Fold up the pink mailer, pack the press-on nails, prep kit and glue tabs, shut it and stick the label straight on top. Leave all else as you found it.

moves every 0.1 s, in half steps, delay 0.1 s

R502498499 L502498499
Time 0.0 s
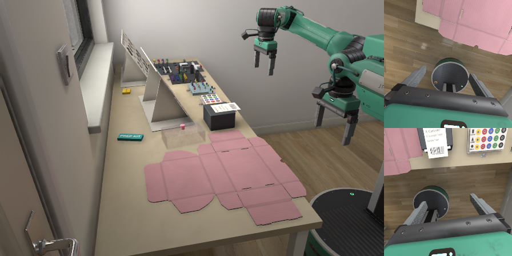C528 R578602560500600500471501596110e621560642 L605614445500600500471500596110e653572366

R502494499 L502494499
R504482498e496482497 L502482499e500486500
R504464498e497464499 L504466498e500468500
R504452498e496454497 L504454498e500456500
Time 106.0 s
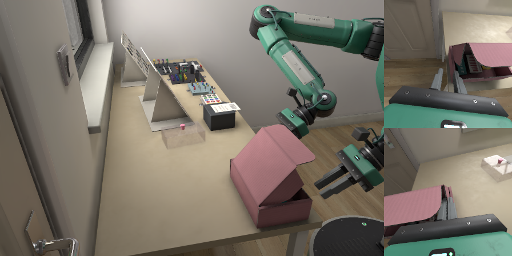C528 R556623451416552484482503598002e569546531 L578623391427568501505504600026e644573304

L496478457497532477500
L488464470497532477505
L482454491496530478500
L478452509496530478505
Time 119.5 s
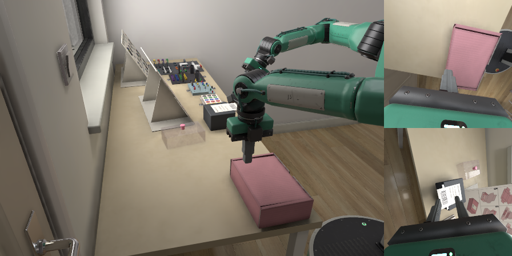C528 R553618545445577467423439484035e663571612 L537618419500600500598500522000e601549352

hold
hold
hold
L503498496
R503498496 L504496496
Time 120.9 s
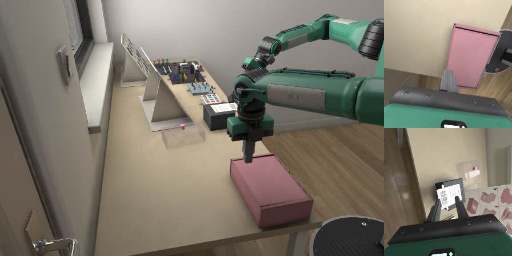C528 R554618545446577467423439484035e662567613 L538618418500600500598500522000e602549351

Re492478502
Re496478500
Re493480499 Le499502503
Re492478497
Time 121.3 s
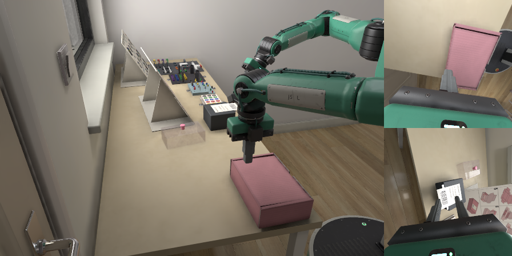C528 R554618545445577467423439484035e661563613 L538618419500600500598500522000e602549351

Re493480499
Re493480499
R502498499501500502500e496480500
R505510502498500514500e512482501
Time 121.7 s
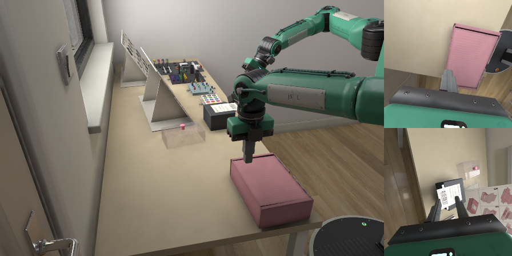C528 R553618545445577467423439484035e661558613 L538618418500600500598500522000e602548351

R512526505496502529500
R516530505495502534500
R518530504495500534500
R517528503495500531500
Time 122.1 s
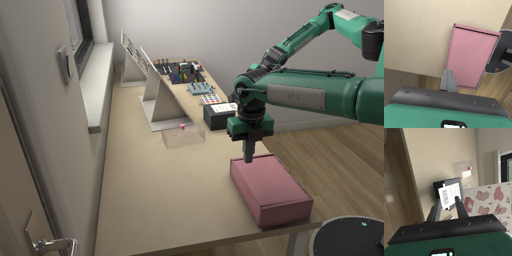C528 R555624546431563466437424487035e665555613 L538618419500600500598500522000e602548351

R514524502495498527500
R513522504496500524500e543566496
R513522503497500521500e541572493
R509514500499500516500e530558492
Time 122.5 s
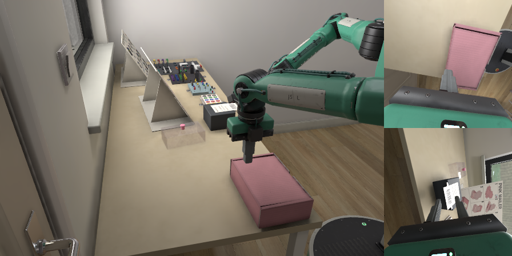C528 R558630547419547464453412491035e675566612 L538618419500600500598500522000e602549351

R505510497499500512500e521546492
R504510500498500510500e516538492
R503508501498500510500e518540491
R503508501500500509500e517542489
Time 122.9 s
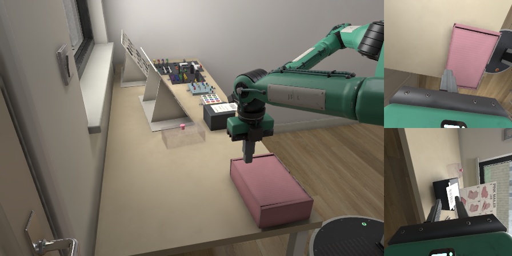C528 R558632548415538464462408492035e681577610 L538618418500600500598500522000e602549351

R503508501500502509500e508526494
R504508500500500509500e501510497
R499510503501500506500e479486506
R487506502500502504500e443448520
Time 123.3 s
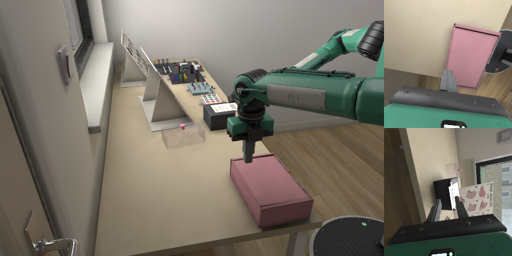C528 R558634548413532464468406492035e684583609 L538618418500600500598500522000e602549351

R479500490498500505500e427448519
R475496486498498505500e438470511
R476498492498498505500e445480505
R477498494500500504500e437472504
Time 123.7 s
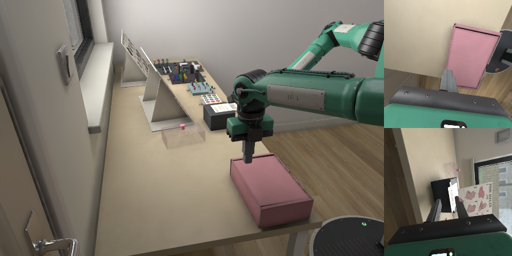C528 R553635547412529463472404493035e672575612 L538618419500600500598500522000e602549351

R473500491e432470503
R470498490501500502500e436472501
R481496494
hold
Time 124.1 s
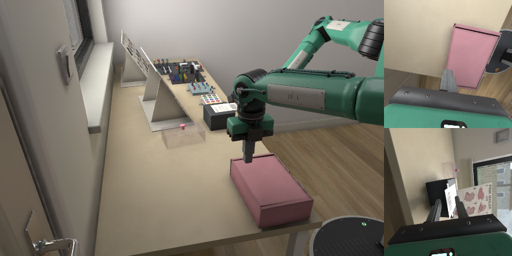C528 R547635545411527463473404493035e659569612 L538618418500600500598500522000e602549351

hold
hold
R504498498500500500465
R502498499
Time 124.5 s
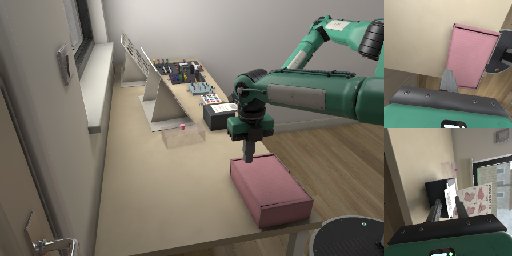C528 R547635545411527463473404493031e658569612 L538618419500600500598500522000e602549351

hold
hold
R504502498
R504464498e517486503
